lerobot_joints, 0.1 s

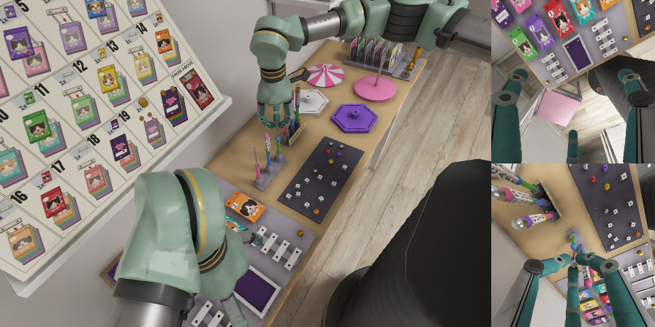R joints 93 23 -93 72 -122 108 73, 599 -142 175, 0 0 -100, -51 86 0, 11, tips 0 -13 147, 12 6 147, -12 7 147. L joints 109 56 -96 118 -114 114 -66, 420 270 257, 0 0 -100, 0 -100 0, 142, tips 0 82 147, 71 -41 147, -71 -41 147. Torso joints 343. Camera 282 303 699, 45 -42 -79, -79 -59 -14
{"right_j1.pos": 92.7, "right_j2.pos": 23.1, "right_j3.pos": -92.7, "right_j4.pos": 71.7, "right_j5.pos": -121.8, "right_j6.pos": 108.1, "right_j7.pos": 73.1, "right_grip.pos": 8, "right_thumb_x.pos": 0.0, "right_thumb_y.pos": -13.2, "right_thumb_z.pos": 146.6, "right_index_x.pos": 11.5, "right_index_y.pos": 6.4, "right_index_z.pos": 147.0, "right_middle_x.pos": -12.1, "right_middle_y.pos": 7.0, "right_middle_z.pos": 146.7, "left_j1.pos": 108.6, "left_j2.pos": 55.5, "left_j3.pos": -95.8, "left_j4.pos": 117.9, "left_j5.pos": -114.3, "left_j6.pos": 114.4, "left_j7.pos": -65.5, "left_grip.pos": 100, "left_thumb_x.pos": 0.0, "left_thumb_y.pos": 82.0, "left_thumb_z.pos": 146.6, "left_index_x.pos": 71.1, "left_index_y.pos": -41.0, "left_index_z.pos": 146.5, "left_middle_x.pos": -71.1, "left_middle_y.pos": -41.0, "left_middle_z.pos": 146.5, "t1.pos": 342.7}

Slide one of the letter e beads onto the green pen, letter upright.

{"right_j1.pos": 88.8, "right_j2.pos": 23.1, "right_j3.pos": -92.6, "right_j4.pos": 71.9, "right_j5.pos": -123.1, "right_j6.pos": 104.5, "right_j7.pos": 75.1, "right_grip.pos": 0, "right_thumb_x.pos": 0.0, "right_thumb_y.pos": -9.3, "right_thumb_z.pos": 144.7, "right_index_x.pos": 6.2, "right_index_y.pos": 3.9, "right_index_z.pos": 143.8, "right_middle_x.pos": -6.8, "right_middle_y.pos": 3.7, "right_middle_z.pos": 143.8, "left_j1.pos": 108.6, "left_j2.pos": 55.5, "left_j3.pos": -95.8, "left_j4.pos": 117.9, "left_j5.pos": -114.3, "left_j6.pos": 114.4, "left_j7.pos": -65.5, "left_grip.pos": 100, "left_thumb_x.pos": 0.0, "left_thumb_y.pos": 82.0, "left_thumb_z.pos": 146.6, "left_index_x.pos": 71.1, "left_index_y.pos": -41.0, "left_index_z.pos": 146.5, "left_middle_x.pos": -71.1, "left_middle_y.pos": -41.0, "left_middle_z.pos": 146.5, "t1.pos": 342.7}
